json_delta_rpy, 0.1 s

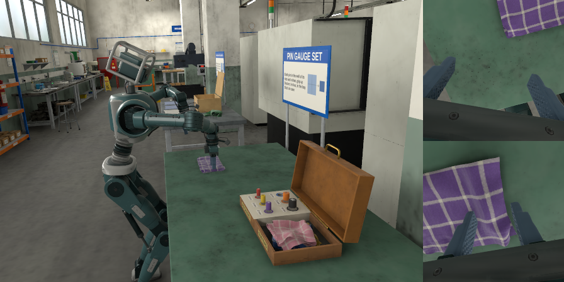R 434 -120 34, 0 5 -100, 0 -100 -5, 47. L 340 175 173, 19 -9 -98, -47 -88 -1, 99. Base. Camera 185 -1831 634, 14 96 -26, 99 -15 -5

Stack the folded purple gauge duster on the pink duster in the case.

{"right": {"position": {"x": -0.1, "y": -0.3, "z": -4.9}}}
